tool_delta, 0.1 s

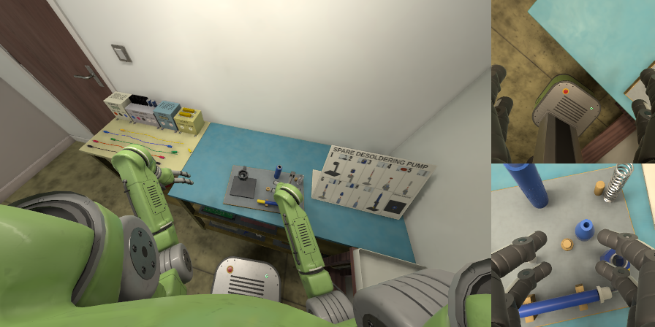R 192 713 355, 20 82 54, 94 0 -35, 49, tips 18 -33 146, 18 32 147, -18 32 147, -18 -32 147. L -305 620 317, 5 98 17, 87 -13 47, 126, tips 18 74 147, 18 -74 147, -18 -74 147, -18 74 147. Base. Camera 807, 0 82 58, 100 0 0

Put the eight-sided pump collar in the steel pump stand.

R500503501501500499501t500500500i500500500m500500500r500500500 L500500500 B500500500
